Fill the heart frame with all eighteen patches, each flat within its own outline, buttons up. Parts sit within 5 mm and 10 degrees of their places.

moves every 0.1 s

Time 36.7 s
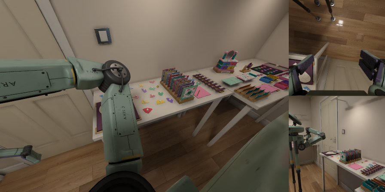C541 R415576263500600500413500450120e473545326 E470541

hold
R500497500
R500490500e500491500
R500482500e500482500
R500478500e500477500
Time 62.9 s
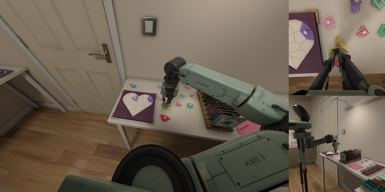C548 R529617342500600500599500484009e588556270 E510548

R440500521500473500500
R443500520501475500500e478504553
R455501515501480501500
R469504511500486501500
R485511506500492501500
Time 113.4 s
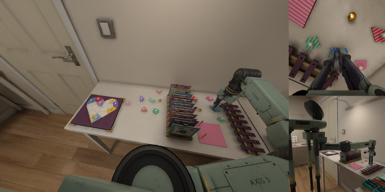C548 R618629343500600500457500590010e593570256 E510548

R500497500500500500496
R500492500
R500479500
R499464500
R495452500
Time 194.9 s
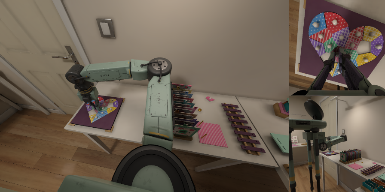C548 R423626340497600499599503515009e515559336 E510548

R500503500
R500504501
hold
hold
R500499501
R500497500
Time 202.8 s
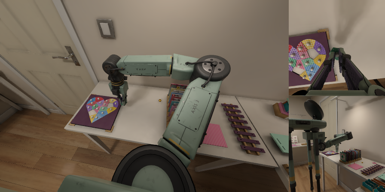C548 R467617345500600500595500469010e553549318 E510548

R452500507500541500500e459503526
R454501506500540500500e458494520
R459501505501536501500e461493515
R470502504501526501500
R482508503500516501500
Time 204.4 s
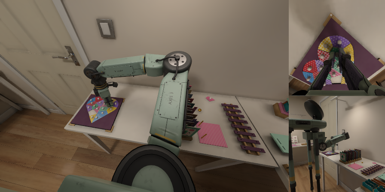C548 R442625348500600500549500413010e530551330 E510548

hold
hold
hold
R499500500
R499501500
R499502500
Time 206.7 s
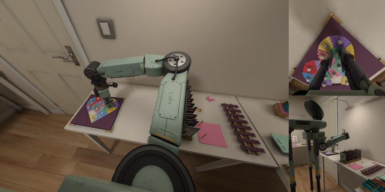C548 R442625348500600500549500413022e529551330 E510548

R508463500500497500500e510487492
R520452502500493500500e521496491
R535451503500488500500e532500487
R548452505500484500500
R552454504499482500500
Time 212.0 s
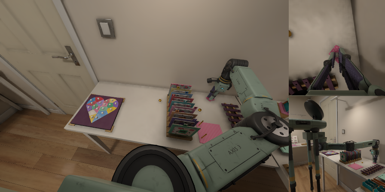C548 R619629364500600500542500591010e588573280 E510548

R500492500500500500496
R500479500
R500463500
R494449500
R484445498
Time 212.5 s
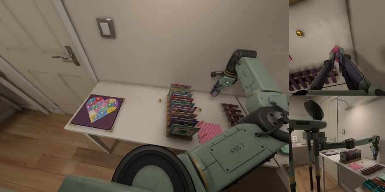C548 R619617364500600500542500591010e587565280 E510548

R471446496500499500500
R458449493
R450456492
R443459491499499501500
R440471491499499501500
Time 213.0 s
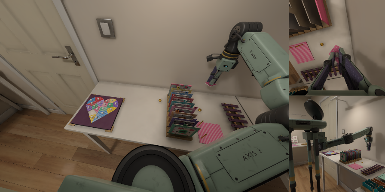C548 R596588361501600500540499591010e586552274 E510548

R436484490
R433494490500499501500
R433499490
R434501491499499501500
R434501491499499501500
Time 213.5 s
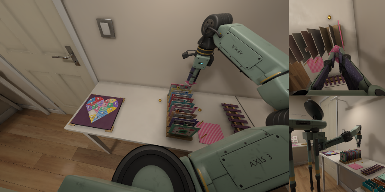C548 R562584356501600500539499592010e585547272 E510548

R432501490
R432500490500499501500
R433501490
R434501491500499502500
R432501490500498502500
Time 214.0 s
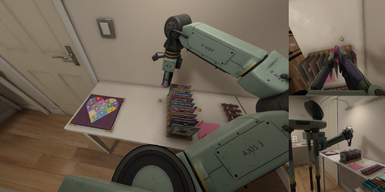C548 R526584350501600500537500593010e580541280 E510548

R433500490
R432500490e479501540
R433500491500499501500e476503543
R434501491e470498541
R434500490e465501542
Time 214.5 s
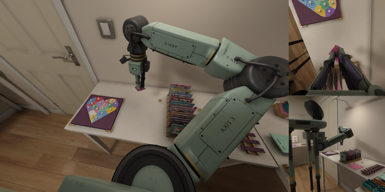C548 R490585345501600500535500594010e567539300 E510548

R434500490500499501500e460500541
R435501491e456505541
R433504491500499501500e451505540
R433510490e448501533
R436518491500498501500e448504529
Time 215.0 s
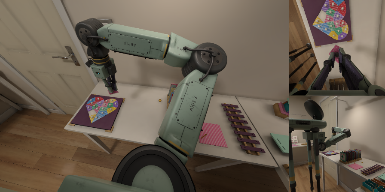C548 R455586339501600499534500594010e542540321 E510548

R439528491e448520531
R443537492501499501500e451524527
R445544492e451521521
R450547493
R458550495500499501500
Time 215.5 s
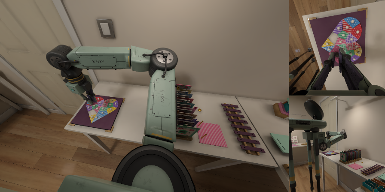C548 R425606335501600500532500595010e514550334 E510548

R473547497
R487540499
R497526501
R501514501
R501506501
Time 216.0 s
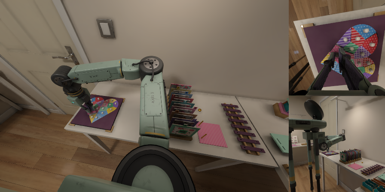C548 R417624334500600500531500595010e507558336 E510548

hold
hold
hold
R501502500500501500500
R501504500500503500500
R501505500
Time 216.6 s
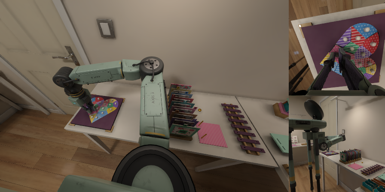C548 R417625334500600500533500594010e507558336 E510548

R500504500
hold
hold
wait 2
R500501500
R499502500
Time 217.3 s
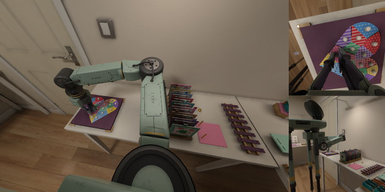C548 R417626334500600500534500594010e508559337 E510548

R499502500
R500503500
R501504500
hold
hold
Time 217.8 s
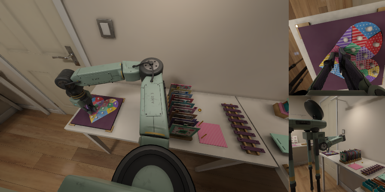C548 R417628334500600500534500594010e507560337 E510548

R500500500500500500520
hold
hold
hold
hold
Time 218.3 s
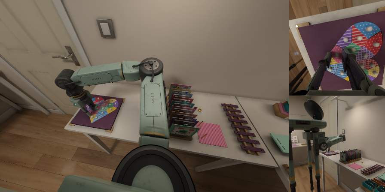C548 R417628334500600500534500594030e507559337 E510548

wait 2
R500495500
R501487500
R504471500
R508457501
R519448503
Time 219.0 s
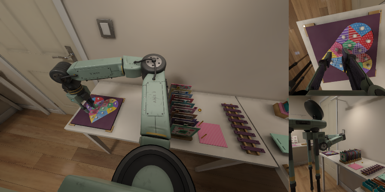C548 R419616334500600500534500594030e510554335 E510548

R526447504
R520448503
R509455501
R502469501
R500485500
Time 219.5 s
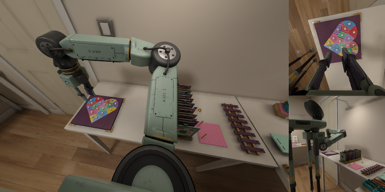C548 R427592335499600500534500594030e517543331 E510548

R500495500
hold
hold
hold
hold
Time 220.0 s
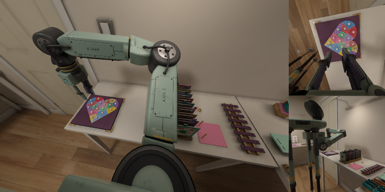C548 R427590335500600500534500594030e516542330 E510548

hold
hold
hold
hold
hold
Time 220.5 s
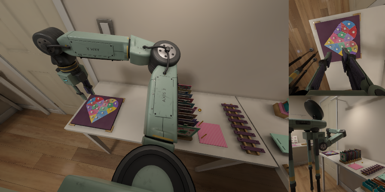C548 R427590335500600500534500594030e516542330 E510548

done
